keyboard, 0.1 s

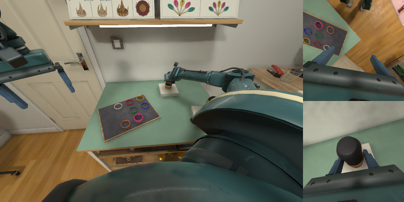R 145 436 717, -3 67 75, 100 0 4, 58. L -317 200 239, 0 100 0, -78 0 -62, 110. Base. Head -38 43. Camera 1351, 0 68 73, 100 0 0

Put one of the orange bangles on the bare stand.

R> f4 x4
